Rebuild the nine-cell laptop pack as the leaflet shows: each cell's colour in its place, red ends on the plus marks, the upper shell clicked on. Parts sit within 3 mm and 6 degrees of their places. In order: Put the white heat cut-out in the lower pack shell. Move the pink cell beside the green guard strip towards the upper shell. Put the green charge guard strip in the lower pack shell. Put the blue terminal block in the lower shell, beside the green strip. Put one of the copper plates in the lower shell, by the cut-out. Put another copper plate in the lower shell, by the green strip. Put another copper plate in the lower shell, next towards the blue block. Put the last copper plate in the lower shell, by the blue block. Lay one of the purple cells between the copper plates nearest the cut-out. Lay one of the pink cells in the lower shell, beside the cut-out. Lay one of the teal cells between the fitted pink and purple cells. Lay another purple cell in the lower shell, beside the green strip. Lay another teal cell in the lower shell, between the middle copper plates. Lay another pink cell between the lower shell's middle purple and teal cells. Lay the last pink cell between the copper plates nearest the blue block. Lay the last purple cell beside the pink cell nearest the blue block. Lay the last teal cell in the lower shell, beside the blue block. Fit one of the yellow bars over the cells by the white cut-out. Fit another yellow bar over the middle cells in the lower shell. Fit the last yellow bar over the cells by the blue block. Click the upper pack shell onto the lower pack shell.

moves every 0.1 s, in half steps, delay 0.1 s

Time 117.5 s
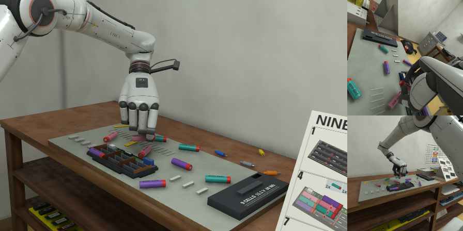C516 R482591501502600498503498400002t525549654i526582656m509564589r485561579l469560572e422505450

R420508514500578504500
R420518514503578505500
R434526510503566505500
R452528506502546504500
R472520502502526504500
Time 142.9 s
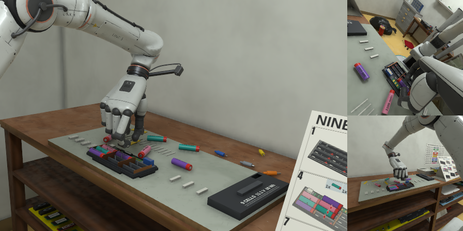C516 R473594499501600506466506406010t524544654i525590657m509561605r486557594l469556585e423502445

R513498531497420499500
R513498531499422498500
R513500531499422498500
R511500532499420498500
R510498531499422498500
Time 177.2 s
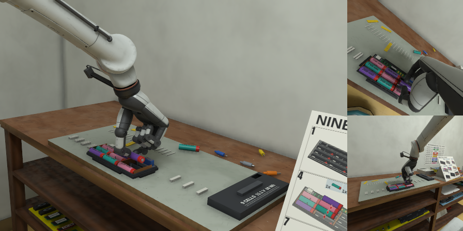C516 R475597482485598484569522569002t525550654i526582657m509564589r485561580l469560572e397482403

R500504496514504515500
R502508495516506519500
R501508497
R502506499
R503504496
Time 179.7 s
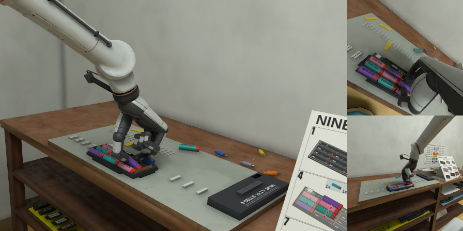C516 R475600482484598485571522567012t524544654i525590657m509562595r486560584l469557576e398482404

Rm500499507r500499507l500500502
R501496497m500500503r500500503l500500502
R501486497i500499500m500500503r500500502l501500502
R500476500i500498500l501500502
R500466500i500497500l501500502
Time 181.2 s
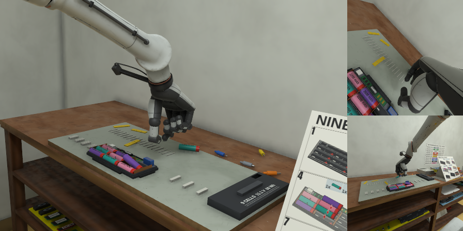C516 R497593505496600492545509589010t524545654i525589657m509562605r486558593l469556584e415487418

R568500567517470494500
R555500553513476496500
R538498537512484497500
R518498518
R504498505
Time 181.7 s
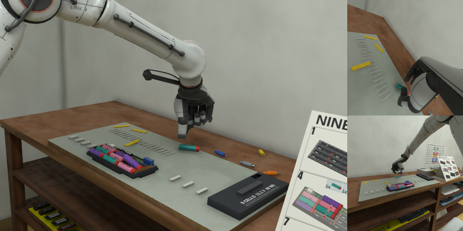C516 R513593521500600501523499597010t524545654i525589657m509562605r486558593l469556584e431498428

R499498498502500499500
hold
hold
R500516500
R500534500502502499500
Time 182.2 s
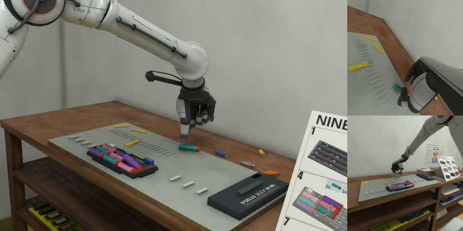C516 R513594522501600503522497598010t524545654i525589657m509562605r486558593l469556584e432498428

R499544498
R499538498
R499530498
R499520498
hold
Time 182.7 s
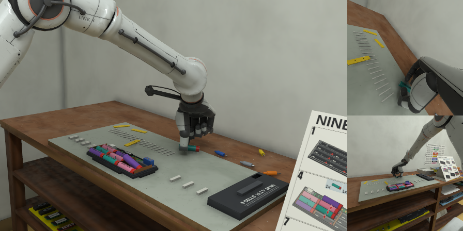C516 R514604522501600503523497597010t524545654i525589657m509562605r486558593l469556584e434500430

hold
hold
Rt500504500i501495500
hold
Rt500504500i500495500
Rt500503500i500495500
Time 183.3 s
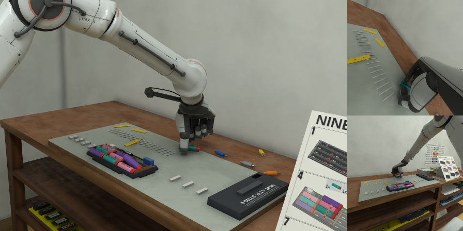C516 R514604522501600503523496597005t524547655i525586657m509562605r486558593l469556584e435500430

Ri500495500
Rt500499499i500499499
Rt501502498i501496497m500500497r500500498l501500498
Rt501506497i501493496m500499495r500500496l501501496
R499494498t501508497r500500496
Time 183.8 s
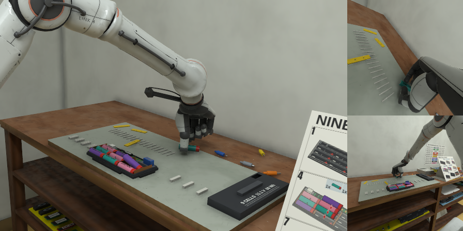C516 R514604522501600503523496597003t524548654i526583656m509562605r486558593l469556584e435500430

R499486498t501509497i501492497m500500495r500500496l501501496
R499472498m500500495r500500496l501501497
R499456498t501509496r500501496l501501497
R492450493497502499500i502491496m500500496r500501496l500501497
R481458480496508500500t501510496m500500496r500501496l500501497
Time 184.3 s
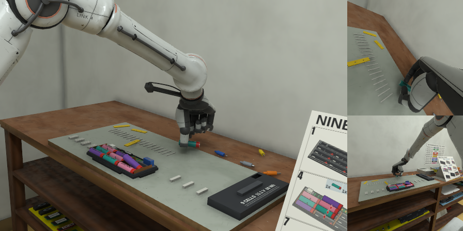C516 R514599522501600503523496597002t524549655i526582657m509561597r486558586l470558578e433499429

R465470464493516504500
R447476446489524505500m500501496r500501496l500501497
R432482433487530504500
R430490429485532505500
R431498427484532508500m500502498r499502499l500500499
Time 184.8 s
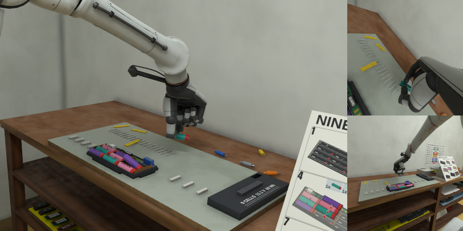C516 R503592511499600497539504592002t524549655i526582657m509562591r486559581l469559573e420490421

R435500430485530510500
R435506430485530510500
R435516431486530509500
R444524440488524508500
R463526460490516507500
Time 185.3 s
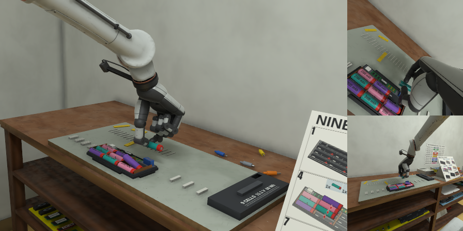C516 R484593491489599488564516575003t524549655i526582657m509564589r486561580l469560572e403483409

R480520477494510505500
R491510491
hold
hold
R500498500498498501500
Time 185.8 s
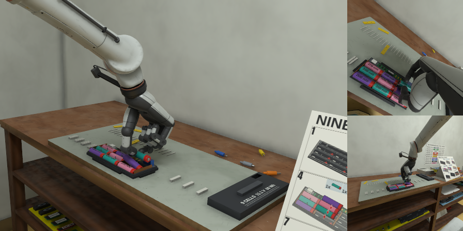C516 R479597486485598485569521569003t524549655i526582657m509564589r486561580l469559572e400483407

hold
hold
R501506497499504498500
R501514497499508498500
R499516498
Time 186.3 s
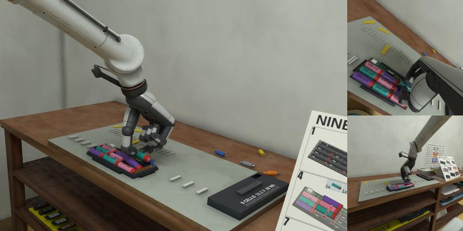C516 R479598486485598484570522568003t524549655i526582657m509564589r486561580l469559572e401483407

R499510498
R498508496
hold
R498506496499500498500
hold
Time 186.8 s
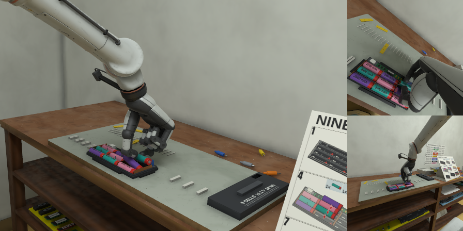C516 R479599486484598485571522567003t524549654i526582657m509564589r486561580l469559572e402483408

hold
R498502496500500500500
R498496496t503509497r500501499
R498490496
R498486496
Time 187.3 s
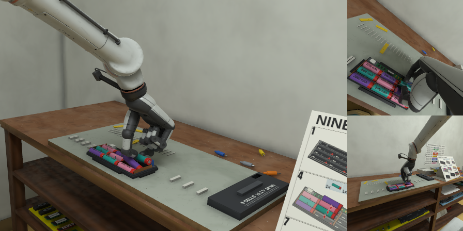C516 R479599486484597484571522566003t524549654i526582657m509564589r486561580l469560572e402483408

R499488498
hold
R500498500
hold
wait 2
R501500497509496509500
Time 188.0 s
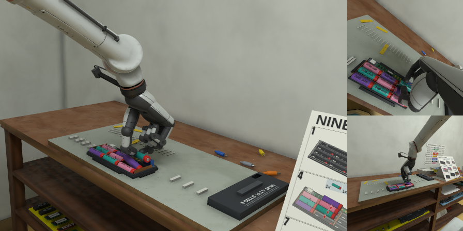C516 R479597486485598484571522567003t525549655i526582657m509564589r486561579l469560572e401483407

R501502497516494514500
R503506496512496512500
R501508497
R501506497
R503502496499500498500
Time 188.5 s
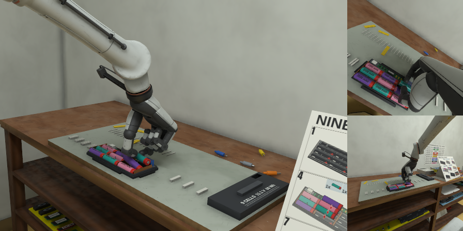C516 R479599486478597491567522571003t525549655i526582657m509564589r486561579l469560572e403483408

R499504498491500491500
R496508502483500484500
R495508503487500486500
R494508501495500494500
R495508498
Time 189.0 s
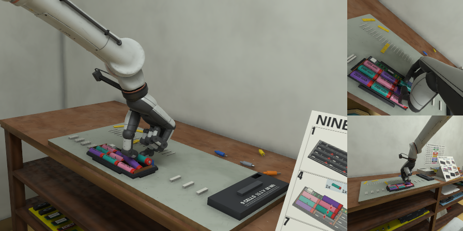C516 R480599486485597483569522569003t524549655i526582657m509564589r486561579l469560572e402483408

hold
hold
R496502497
R496498497
R496492497
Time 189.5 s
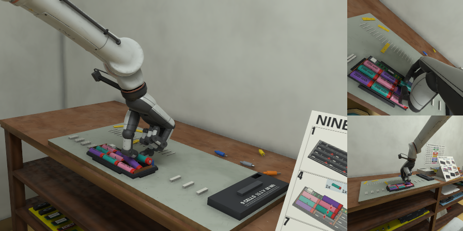C516 R480599486486597483569522569003t524549655i526582657m509564589r486561579l469560572e402483408

R497486499
R499488498
hold
hold
hold
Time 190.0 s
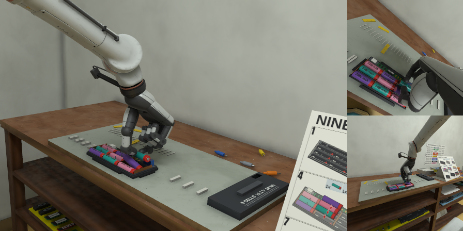C516 R479598486486598483569522569003t525549655i526582657m509564589r486561579l469560572e401483407

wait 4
R501502497493498490500
R499506498488498484500
R498508501489498487500
R500508500
R498506501
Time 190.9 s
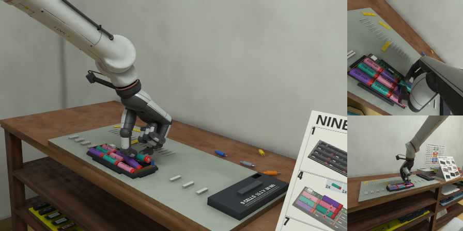C516 R480599485494597477570521568003t525549655i526582657m509564589r486561579l469560572e400483408

R494506501501500502500
R496508497510500511500
R500510496518502518500
R502510495513502514500
R500510496506500504500
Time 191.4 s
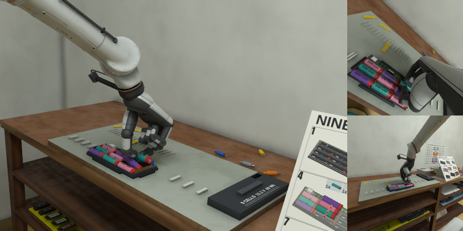C516 R479599486487598482569522569003t524549654i526582657m509564589r486561579l469560572e401483408

R498508496
hold
hold
hold
hold
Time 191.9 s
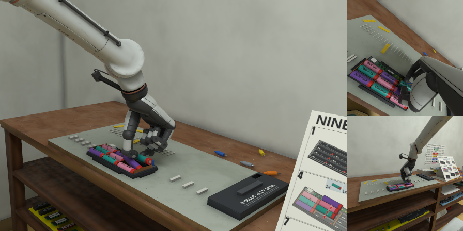C516 R480600486486598485568521570003t525549654i526582657m509564589r486561579l469560572e402483408

R496502497
R496498497
R496490497
R498484496
R499486498
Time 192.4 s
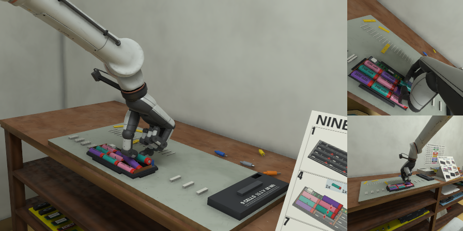C516 R479599486485598485568521570003t525549655i526582657m509564589r486561579l469560572e401483407

R500494500
hold
hold
R499504498494502492500
R499508498488502484500
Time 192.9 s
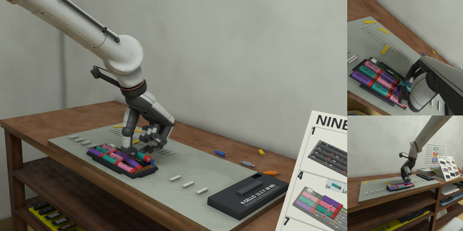C516 R479597485486598484569521569003t525549655i526582657m509564589r486561579l469560572e400483407

R498508501
R498508501496500495500
R497506499
R496506500501500502500
R496508497510500511500
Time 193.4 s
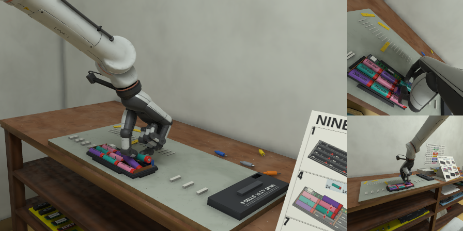C516 R480599486493597479571520568003t525549655i526582657m509564589r486561579l469560572e400483407

R499510494517500516500
R502508495512500512500
R500508496
R498506496503500501500
hold
